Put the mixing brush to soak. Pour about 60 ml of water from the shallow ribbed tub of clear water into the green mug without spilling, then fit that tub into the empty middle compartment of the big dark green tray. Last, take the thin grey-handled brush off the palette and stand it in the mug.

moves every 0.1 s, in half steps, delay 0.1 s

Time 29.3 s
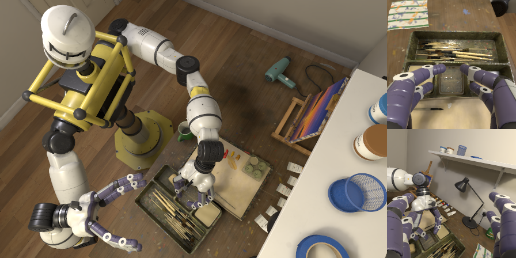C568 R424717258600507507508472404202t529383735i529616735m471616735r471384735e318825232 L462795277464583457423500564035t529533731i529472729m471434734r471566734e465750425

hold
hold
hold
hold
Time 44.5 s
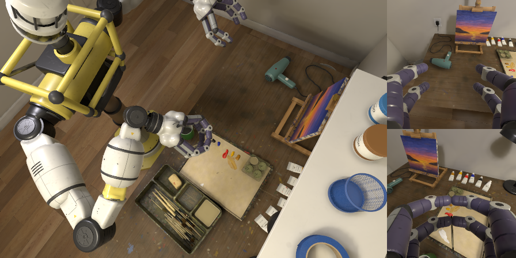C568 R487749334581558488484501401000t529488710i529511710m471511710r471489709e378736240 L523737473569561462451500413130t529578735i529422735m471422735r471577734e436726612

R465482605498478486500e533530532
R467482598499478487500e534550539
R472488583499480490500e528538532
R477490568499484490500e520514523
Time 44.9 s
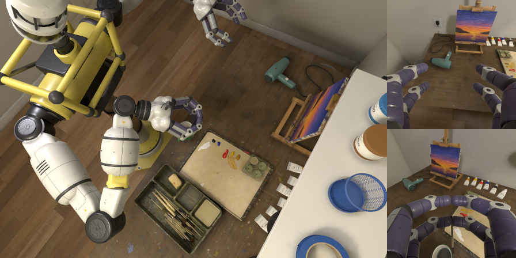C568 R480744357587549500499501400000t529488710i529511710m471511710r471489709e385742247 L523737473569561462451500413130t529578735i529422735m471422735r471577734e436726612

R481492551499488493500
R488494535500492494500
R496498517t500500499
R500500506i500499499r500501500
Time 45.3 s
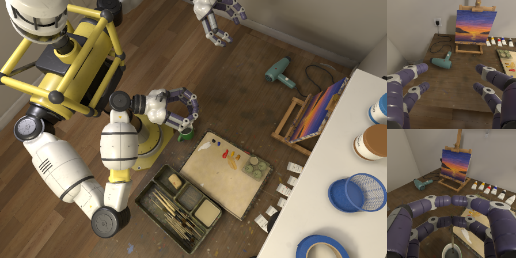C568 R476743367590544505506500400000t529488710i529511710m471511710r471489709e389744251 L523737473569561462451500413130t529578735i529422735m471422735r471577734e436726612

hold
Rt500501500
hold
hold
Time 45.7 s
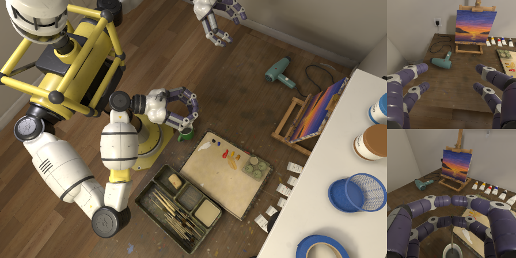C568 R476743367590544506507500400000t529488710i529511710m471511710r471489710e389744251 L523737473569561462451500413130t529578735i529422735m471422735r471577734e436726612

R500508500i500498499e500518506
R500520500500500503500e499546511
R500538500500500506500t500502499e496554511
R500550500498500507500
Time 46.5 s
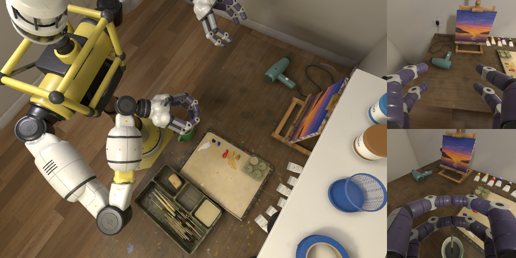C568 R476759367586551506507499400000t529488710i529511710m471511709r471489710e387757253 L523737473569561462451500413130t529578735i529422735m471422735r471577734e436726612

R500554500501500504500t500501500m500499500e485526498
R500542500501500504500e487534503
R500532500e488544511
R500526500500500503500r500502499e489544512
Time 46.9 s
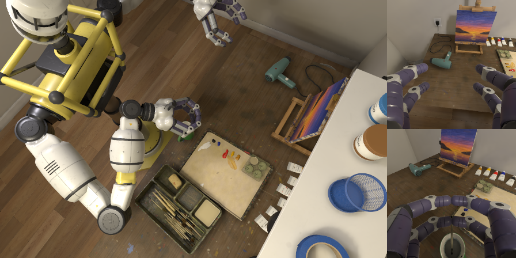C568 R476770367584554506507500400000t529488710i529511710m471511710r471489710e384764253 L523737473569561462451500413130t529578735i529422735m471422735r471577734e436726612

R500516500e492530509
Re498512504
hold
R500500500
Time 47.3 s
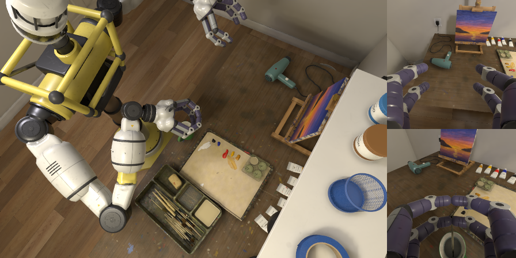C568 R476772367584555506507500400000t529488710i529511710m471511710r471489710e383770255 L523737473569561462451500413130t529578735i529422735m471422735r471577734e436726612

hold
hold
R503500500i500498500r500501500
Rt500494506i500507508m500509508r500491508
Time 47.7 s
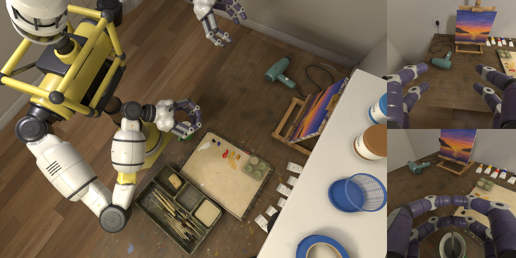C568 R476772367584554506507500400000t529488710i529511710m471511710r471489710e383770255 L523737473569561462451500413130t529578735i529422735m471422735r471577734e436726612

R504500502t500474519i500524516m500525517r500475517
R506498500t500463521i500533518m500534519r500466519
R503492500t500468516i500534516m500533516r500467516
R499484498t500483506
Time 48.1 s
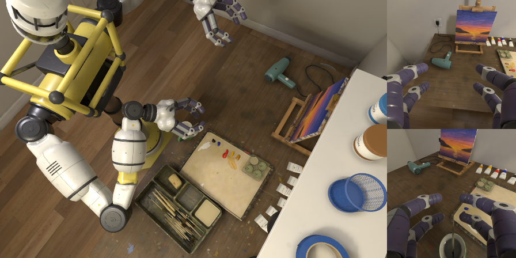C568 R477772367584555506507500400056t529457731i529538728m471540729r471461729e383770255 L523737473569561462451500413130t529578735i529422735m471422735r471577734e436726612

R497470500t500490504
R499458498t500497500m500502501
R500442494t500501499e520462501
R502432490e523452501
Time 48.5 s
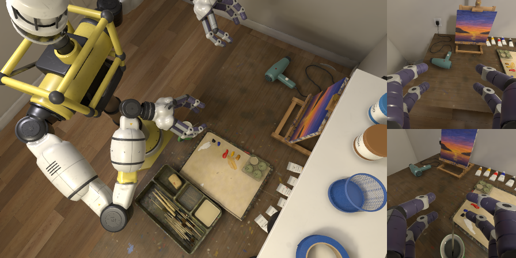C568 R477765367584555506507500400083t529445736i529553735m471554735r471447735e385767256 L523737473569561462451500413130t529578735i529422735m471422735r471577734e436726612

R508424485i500499500m500499500r500501500e521448500
R514426482e516450494
R514434480
R511446482
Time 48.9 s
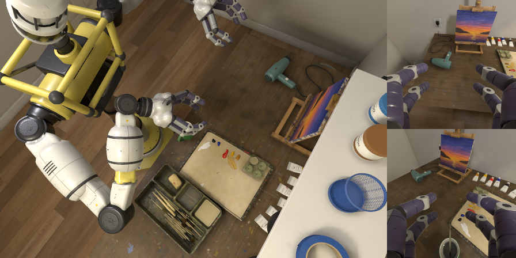C568 R479748363583555506507500400080t529447735i529553735m471553735r471447735e390755255 L523737473569561462451500413130t529578735i529422735m471422735r471577734e436726612

R509458486
R508474491
R505486496
hold
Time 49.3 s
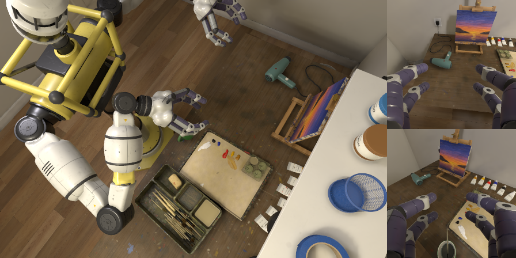C568 R480741361583555506507500400080t529447735i529552735m471553735r471447735e390751254 L523737473569561462451500413130t529578735i529422735m471422735r471577734e436726612

hold
hold
hold
hold
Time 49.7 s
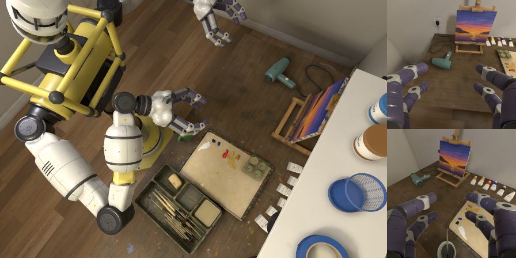C568 R480741361584555506507500400080t529447735i529552735m471553735r471447735e391751255 L523737473569561462451500413130t529578735i529422735m471422735r471577734e436726612

hold
hold
hold
hold
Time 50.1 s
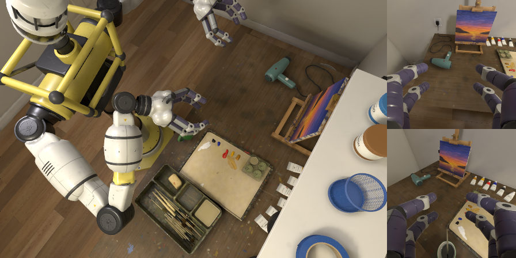C568 R480741361584554506507500400080t529447735i529552735m471553735r471447735e391751255 L523737473569561462451500413130t529578735i529422735m471422735r471577734e436726612

hold
hold
hold
hold
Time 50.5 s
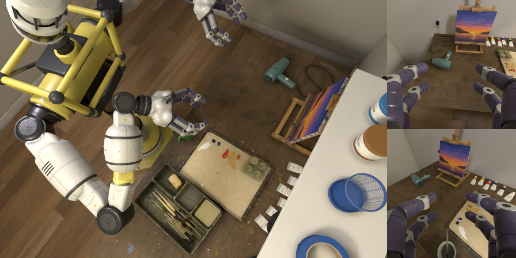C568 R480741361584554506507500400080t529447735i529552735m471553735r471447735e391751255 L523737473569561462451500413130t529578735i529422735m471422735r471577734e436726612

hold
hold
hold
hold
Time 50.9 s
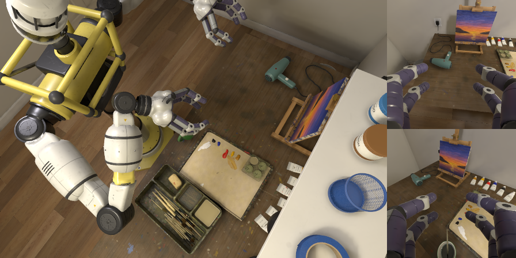C568 R480741361584554506507500400080t529447735i529552735m471553735r471447735e391751255 L523737473569561462451500413130t529578735i529422735m471422735r471577734e436726612

done
